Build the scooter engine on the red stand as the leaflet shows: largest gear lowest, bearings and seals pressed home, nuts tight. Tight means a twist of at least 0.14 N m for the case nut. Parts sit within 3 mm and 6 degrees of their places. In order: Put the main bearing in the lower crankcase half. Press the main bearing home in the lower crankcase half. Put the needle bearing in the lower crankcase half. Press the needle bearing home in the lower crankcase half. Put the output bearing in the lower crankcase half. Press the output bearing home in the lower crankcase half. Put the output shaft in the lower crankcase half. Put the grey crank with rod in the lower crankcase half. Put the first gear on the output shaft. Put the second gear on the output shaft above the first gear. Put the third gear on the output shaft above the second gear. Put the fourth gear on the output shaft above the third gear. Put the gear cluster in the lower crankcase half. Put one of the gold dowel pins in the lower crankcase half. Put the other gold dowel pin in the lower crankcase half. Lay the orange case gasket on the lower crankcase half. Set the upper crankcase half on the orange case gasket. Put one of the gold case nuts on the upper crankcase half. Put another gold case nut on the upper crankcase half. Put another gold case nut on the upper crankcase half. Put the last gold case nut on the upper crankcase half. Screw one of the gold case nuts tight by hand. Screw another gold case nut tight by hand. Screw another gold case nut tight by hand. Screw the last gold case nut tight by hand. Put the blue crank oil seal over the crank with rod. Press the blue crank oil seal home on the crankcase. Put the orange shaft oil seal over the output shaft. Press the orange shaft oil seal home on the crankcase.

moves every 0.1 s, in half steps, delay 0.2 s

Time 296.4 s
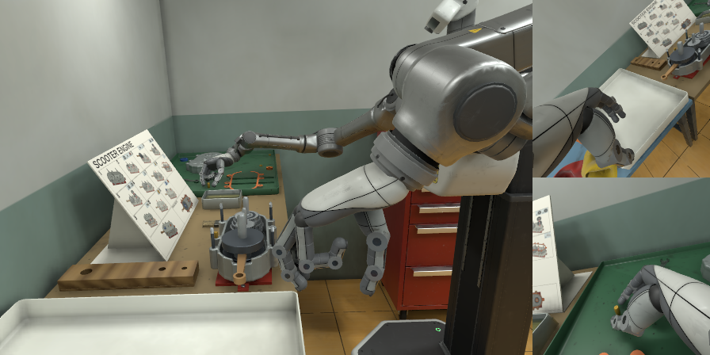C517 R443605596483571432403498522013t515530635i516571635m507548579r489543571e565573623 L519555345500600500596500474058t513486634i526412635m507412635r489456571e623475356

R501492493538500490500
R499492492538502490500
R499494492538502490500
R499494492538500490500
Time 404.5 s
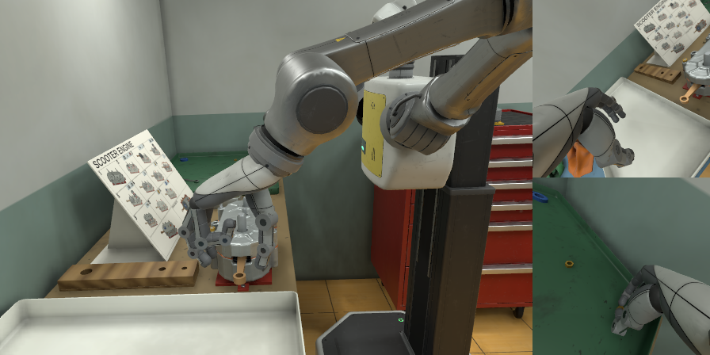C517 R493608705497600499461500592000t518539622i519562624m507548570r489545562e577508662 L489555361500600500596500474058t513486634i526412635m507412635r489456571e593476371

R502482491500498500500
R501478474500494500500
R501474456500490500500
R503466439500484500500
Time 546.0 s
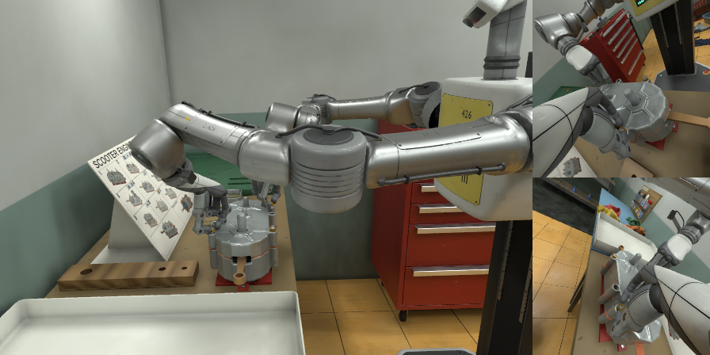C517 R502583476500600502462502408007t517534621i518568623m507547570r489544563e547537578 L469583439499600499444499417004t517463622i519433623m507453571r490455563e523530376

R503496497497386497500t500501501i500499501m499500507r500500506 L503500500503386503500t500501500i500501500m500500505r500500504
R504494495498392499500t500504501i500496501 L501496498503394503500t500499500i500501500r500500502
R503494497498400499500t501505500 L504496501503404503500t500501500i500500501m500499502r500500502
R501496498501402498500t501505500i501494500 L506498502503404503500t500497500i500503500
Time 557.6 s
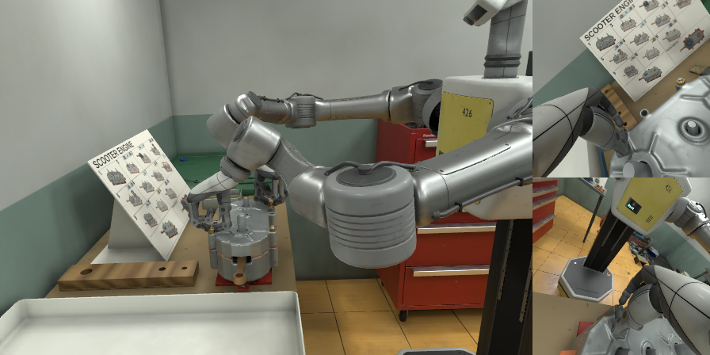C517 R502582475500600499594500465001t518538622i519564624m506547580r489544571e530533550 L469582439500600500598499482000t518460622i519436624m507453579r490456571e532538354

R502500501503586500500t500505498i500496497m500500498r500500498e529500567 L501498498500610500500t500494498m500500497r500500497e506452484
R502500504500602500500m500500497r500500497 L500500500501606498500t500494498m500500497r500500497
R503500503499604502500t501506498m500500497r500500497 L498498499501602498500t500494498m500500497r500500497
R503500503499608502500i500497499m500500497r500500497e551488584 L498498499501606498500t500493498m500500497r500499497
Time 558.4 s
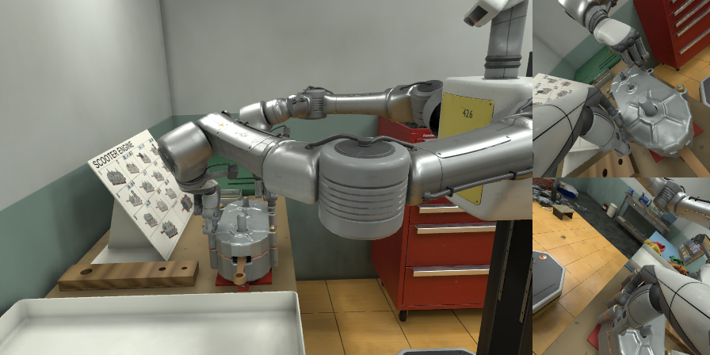C517 R502582476500600502505502400000t518539622i519562623m507547575r489544566e542530572 L469582439499600499485499401000t518460622i519437624m507453570r490456563e530531357

R505502497497608503500t500507498i501493497m500501498r500501498e509556505 L503500503498610499500t500500499i499500500m500501501r500500501
R505502497499610502500t500504499i500496499r500500499 L504500501498592499500t500501500i499499500
R505502497499614502500t500501500i500499500m500500501r500500501 L504498501498550499500i500498500r500501501
R504500495500596503500t500499500i500501500 L504498498497494500500i500498500e498496509
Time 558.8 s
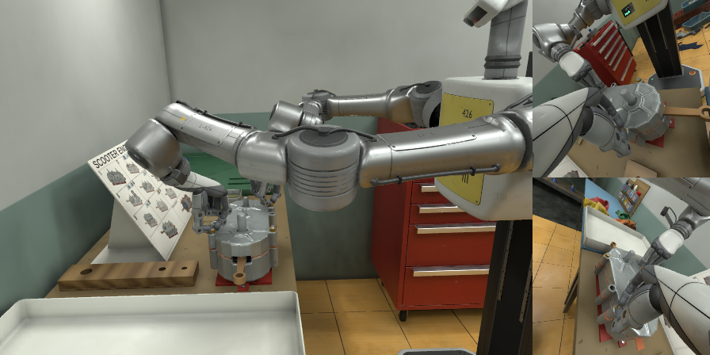C517 R502582476501600501427502432000t518539622i519563624m507548571r489545564e547536577 L469582439499600501417500445001t518462622i519437623m507453570r489455563e522531387

R504500495500552503500t500498500 L505500497497438500500t500501500i500498500e512506428
R503500497502494501500i500501500 L504500495500400500500t499505500i499495501m500500501
R503502497500436500500t500498500i500502500 L504498495502384501500t499507500i499496501m500500505r500501504e534510363
R503500500500402500500t499496500i499505500 L504496498502384501500t499505500m500500507r500501506
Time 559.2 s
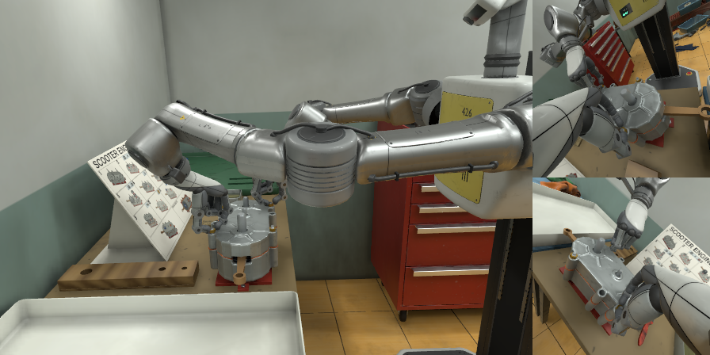C517 R502582475501600500407501464001t518538622i519564624m507547573r489545565e543541572 L469583439500600498439499421004t517464622i518433624m507453571r489456563e524531376

R500496503500390500500 L506496500502386501500t500501500m500500506r500500506
R500494503498390499500m500500502r500499502 L503498500503390503500m500500504
R499494502497396500500t500498500m500500504r500499504 L504500498505396504500r500500502e532476435
R498496499497402500500m500500505r500499504 L504498501506402502500t500499500i500502500m500499502e523494459
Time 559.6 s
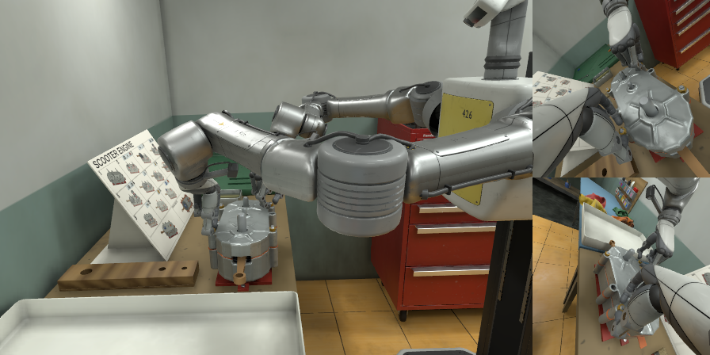C517 R502583476501600502447502415007t517534622i518568624m507547573r489545565e547534578 L469582439500600497506497400009t517468622i518431624m507454578r489457570e530530357

R500496497498398499500m500499504r500499503 L506496502503400503500t501495500i501506500r500500501e514544481
R501494496498392499500t500501500i500499500m500500504r500499503e450520433 L504498501502392501500
R501494496497388497500t501504500i501495500 L500500500502386504500t501495500i501506499
R504498498500384497500r500500501 L500500500502388504500t501495500i500501499
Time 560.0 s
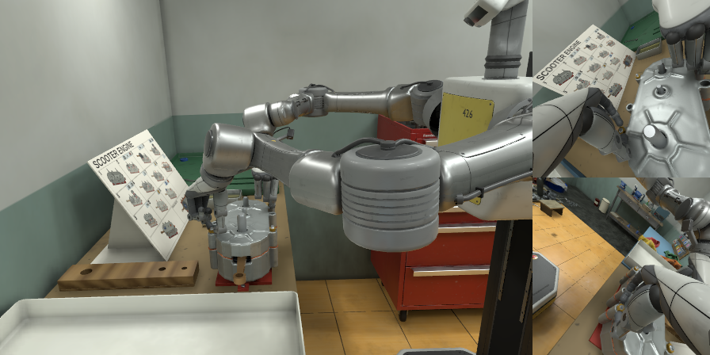C517 R502583476499600501517501402008t517533622i518569624m507546578r489543570e543528574 L470582439501600498571498430005t517465622i518434625m507453580r489457571e535530347

R504496498501382498500t501504500i501495500e443506395 L502498501500422503500t501495500
R503496497501386498500t500504501i500495500 L503496500t500499499i500502499
R503494497501420498500t500499500i500495500 L501498498499528502500t500496498i501507498m500500499r500500499
R503496497501468498500t500501499i500498498 L501500498499582502500t500496498m500500497r500500497
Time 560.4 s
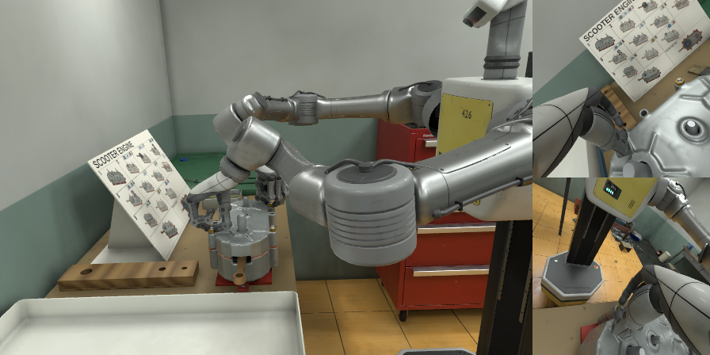C517 R502583476500600499589500454001t518538622i519564624m507547580r489543571e530532552 L469582439500600500599500487000t518461623i519435624m507453580r489457571e532538354

R503498500503528500500t500505498i501495497m500500498r500501498 L503500497500608500500t500496499i501505498m500500496
R502500501503578500500i501496498m500500497r500500497e522498557 L501500498500612500500t500496499r500500497e511458478
R502500504500600500500t500505499m500500496r500500497 L501500498500608500500t500496499m500500497r500499497
R502500504500604500500i500497499m500500497r500500497 L500500500500602500500t500496499
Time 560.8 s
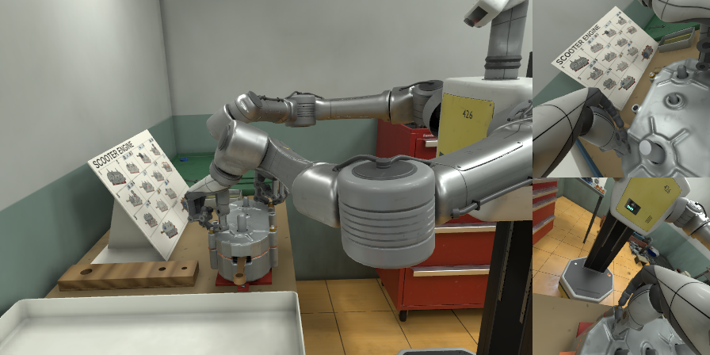C517 R502582475500600501583501445000t518538622i519561623m507547578r489544570e531532554 L469582439500600499570499428000t518460621i519437624m507453576r489456568e535532347

R503502503499606502500t500504499m500500497 L500500500501604498500
R502502501499610502500t500505499i500496498m500500497r500501498e552482580 L500500500501610498500
R503502503499612502500t500505498i501495497r500501498 L502500501501614498500
R503502503499610502500t500505498m500501498r500501498 L502500501500612497500
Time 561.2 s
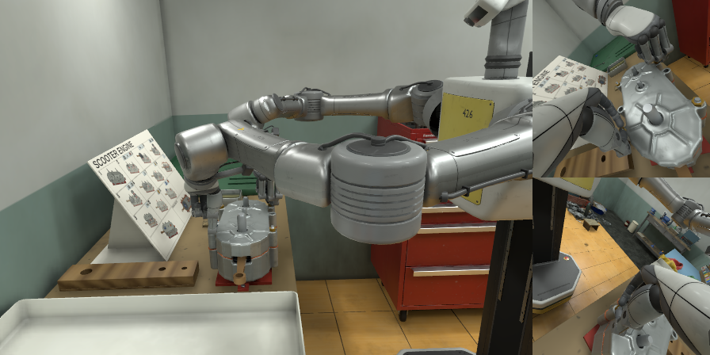C517 R502582475500600502531502405000t518538622i519561623m507547575r489544567e538531567 L469582439499600499511499401000t518460622i519437623m507453574r489455566e533530351

R506502500497608500500 L503500503500610497500t500498500i500503499
R506500500496610502500t500506498i501493497m500501498r500501498e516578512 L503500503498612499500t500499500i500501500
R507500498497614503500t500504499i501495498 L504500501498600499500t500501500i500499500
R504500498497616503500t500501500i500499500m500499500r500500501 L504498501498560499500
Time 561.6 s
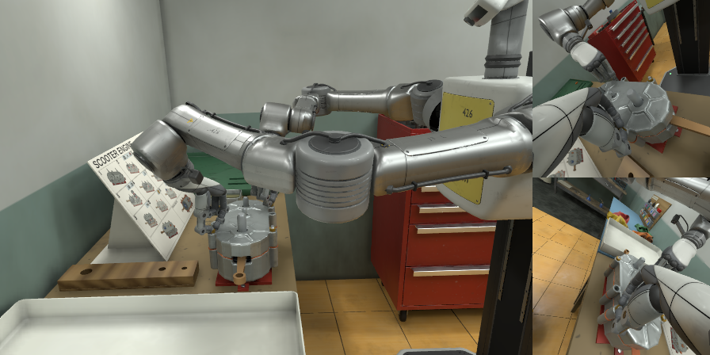C517 R502582476501600502446502416000t518538621i519562623m507548572r489545564e547532579 L469582439499600500429499429000t518460622i519437623m507453574r489455566e523531379

R503500497500602503500t500499500i500500499m500499501 L506498500498522499500t500501500i500498500
R504498495500562503500i500501500 Li500498500
Rt500498500i500501500m500500501 Lt500503499i500496500
Ri500502500 Lt499504499
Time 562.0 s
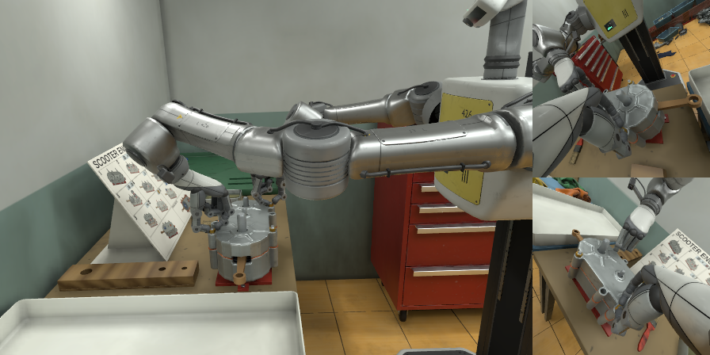C517 R502582475501600500406501466001t518538622i519563623m507547572r489545565e544542573 L469582439500600500413500451002t518462622i519435623m507453574r489455566e521530390

Rt499496500i499505500m500500502r500499502 Lm500500501r500500501
Rm500500505r500499504 Lt499502500i499499500m500500503r500501503
Rt499497501i499503501m500500506r500499505 Lt500501501m500500504r500501504
R501498498500486500500m500499504 L503498497500486500500t500501501m500500504e501496493
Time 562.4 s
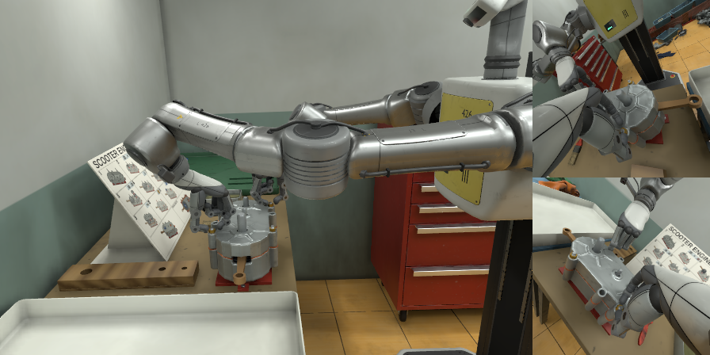C517 R502582476500600500405500469006t517535621i518567623m507547575r489544567e543543571 L469582440500600500413500451008t517466621i519432623m507453576r489456567e521530390

R501500498501444498500m500500502 L503498497499446502500r500500502
R503500500501406498500m500500501r500500501 L503498497499406502500
R503496500500392500500 L504498495502390501500m499500501r500500501e533514367
R501496498497390500500 L504498495504388501500
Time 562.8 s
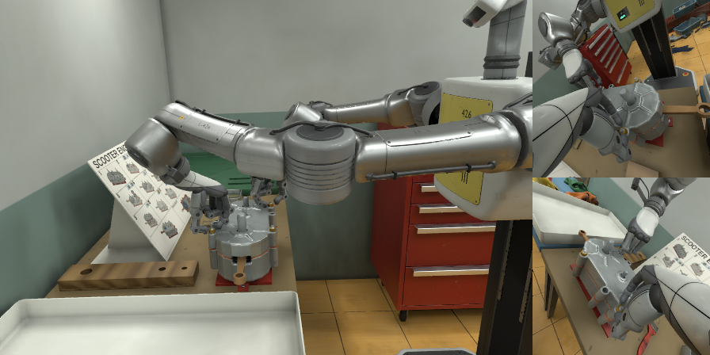C517 R502583476501600502422502438008t517533622i518569624m507547579r489544571e546540576 L469582439500600498435498424009t517467622i518431623m507453579r489456571e523531377

R500496500497390500500m500500501 L503498497503388503500e543488386
R499498502497392497500 L501500498503390503500
R500494500497396497500 L503496500503394503500
R501492496497400497500t500501500i500499500e472504468 L504494501503400503500e526488451
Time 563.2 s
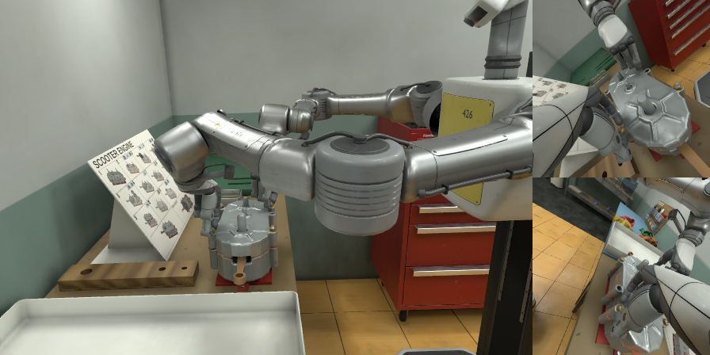C517 R502583476500600502489502401008t517533622i518569624m507546580r489544571e545531577 L469583439500600497510497401009t517467622i518431623m506453580r489456571e531529354

R504496495498398499500t501504500i501496500e449516424 L506496502503400503500t500496500i500503500e516534472
R503498497501392498500t501505500i501495500 L506498502503396503500t501495500i501505500e508558491
R503500497503388497500t501505500i501495500 L503502500502390504500t501495500
R501496498501386498500t500502500i500495500e449504394 L500496500502386504500t501495500i499500500
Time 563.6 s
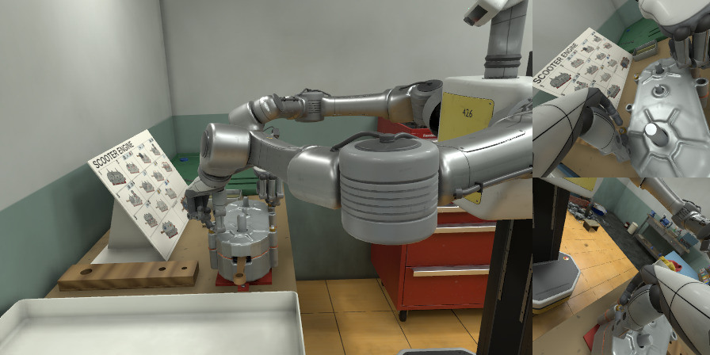C517 R502583476499600500559500419003t517536623i519565624m507546580r489544571e536533563 L470583439502600499574498433004t517464622i518433624m506453580r489456571e535532347

R503496497501408498500i500499499 L502496501502408504500t501495500i500499500
R504498498503452500500t500505498i500496497m500501499r500500499 L502496501499452504500t501495500i500499500
R503500500503512500500i501496497m500500497r500500497 L502500501499512502500t500498499i500503499
R502500501503568500500t501506498i501496498m500500496e520500550 L500500500497568500500t500496498i500506498m500500498r500500498
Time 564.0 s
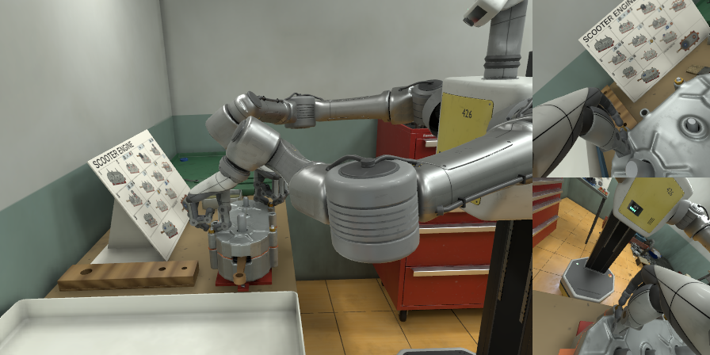C517 R502582475500600499594500466001t518538623i519563624m507547580r489544571e530534550 L469582439500600501599500486001t518460623i519433624m506453580r489456571e533536353

R502500501500600500500i500497499r500500497 L501500498497600500500t500496498m500500496r500500497
R503500503500608500500m500500497r500501497 L501498498500608500500t500496499r500500497
R503500503500608500500i500496499m500500497e548490585 L500498497503608500500t500496499m500500497r500500497
R504502501499606502500r500501498 L498498499503604500500t500496499m500500498r500499498
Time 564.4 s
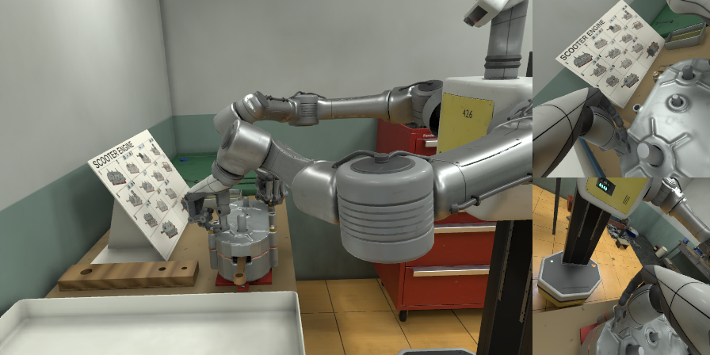C517 R502582475500600502560501420000t518539622i519562623m507547576r489544567e535533562 L469583439500600498575499434000t518459622i519435623m506453576r489456568e535532347

R504502501499604502500t501507498i501495498m500501498r500500498 L498498499500602500500t500496499m500500498r500499498
R504502501497602500500 L500500500500604500500t500496499
R506502500497604500500t500508497i501493497m500501497r500500498 L502500501501606498500
R507502498497608503500t500509497i501492497r500501498e521558518 L503500503501610498500
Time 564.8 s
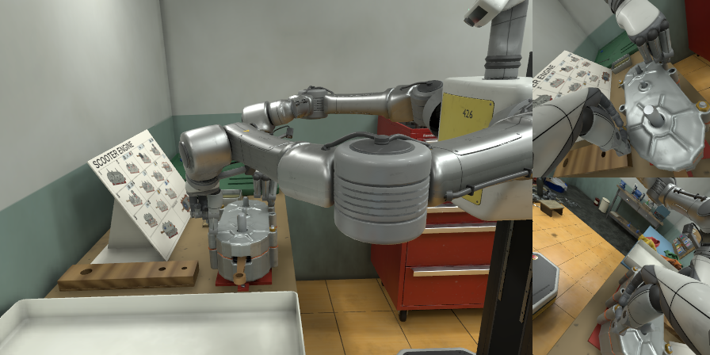C517 R502582476500600502489502401000t518539622i519562623m507548573r489545564e545529576 L469582439499600498510498401000t518459622i519435623m507453574r489455566e532530353

R507502498497614503500t500508497i501493497m500500498 L503500503500614497500t500497499
R505502497497616503500t500503499i500497499m500500501r500500501 L504500501498618499500t500498499i500502499
R505502497499614502500t500499500i500500499m500500502 L504500501498616499500t500499500i500499500
R504500495499580502500i500501500r500499501 L506498500498580499500t500501500
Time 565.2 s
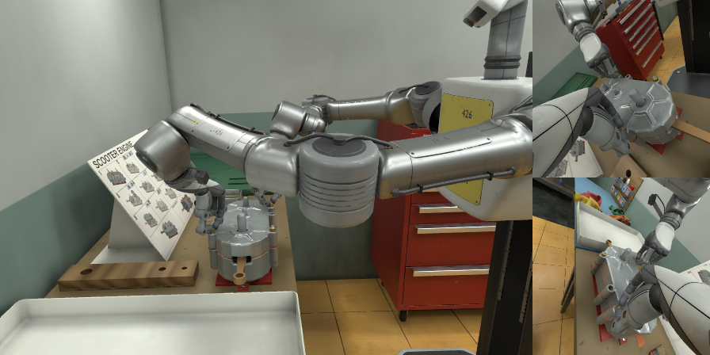C517 R502582476501600501421501439000t518539622i519562623m507548570r489546563e546540576 L469582439499600500436499424000t518460622i519436623m507453574r489455565e523532376

R504500495500532503500t500499500i500501500 L506498500498532499500i500498500
R503500497502470501500t500499500i500501500 L504498498498470499500e505498473
R503500497501418498500t500497500i500503500 L504500498499418502500t500502499i500497500
R503498500501392498500t499495500i499504500 L504498495500392500500t499504499i499496500
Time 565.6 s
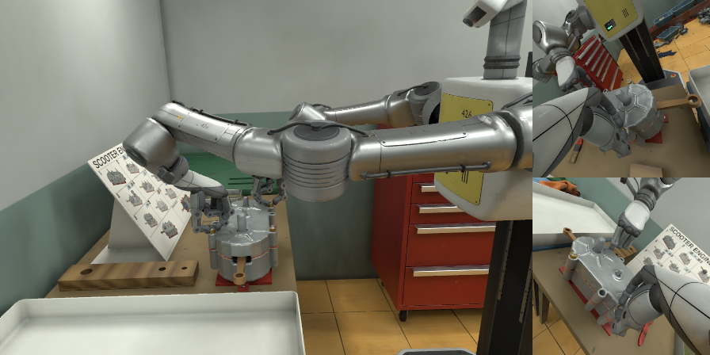C517 R502583475500600501408500460002t518538622i519563623m507548572r489545564e543543572 L469582439500600500418500442002t518461622i519434623m507453574r489455565e522530386

R501496498498386499500i499504500 L504496495503386500500i499498500
R500496500498386499500m500499503r500499503 L503498497504384501500t500504500m500500501r500500501
R499496502496388499500m500499505r500499505 L501498498503386503500m500500504r500501503e544486401
R500494500497392497500m499499506r500499506 L503498500503392503500m500500502r500501504
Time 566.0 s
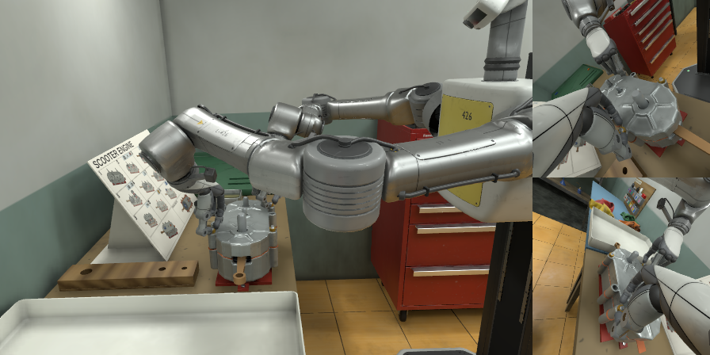C517 R502583476500600503464503407009t517533622i518568623m507548573r489544564e547534578 L469583439500600498484498401007t517466622i518431623m507453574r489455566e529532360

R501494498497396497500 L504496501503396503500i500500501m500500502r500501504
R503498497498396499500t500503500i500498500m500500503r500500503 L507502501503398503500t500498501i500502501m500500504r500500503e519532469
R501496496498392499500t501504500i501496500 L504498501503394503500t501496500i501504500e511556488
R503496497500388497500t501504500 L502498501503390503500i501506500
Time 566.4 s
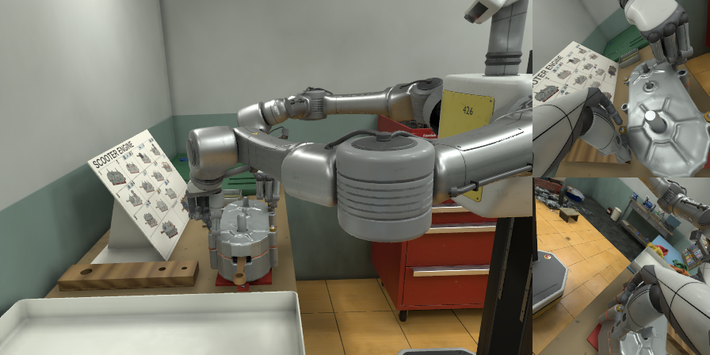C517 R502583476499600501538501408008t517533622i518568623m507546579r489543571e539532569 L469583439501600498557498418008t517467622i518431624m507453578r489457571e535530347

R503496497503386497500t501504500i501496500 L502496501502386504500t501495500i501506500
R503496500501402498500t501504500i500496500 L503496503500402503500i499500500
R503496500501444498500t501504500i500496500 L503496503500444503500t500496500i499498499
R503498500503498500500t500501500i499500500 L502498501499498502500t500499500i500502499
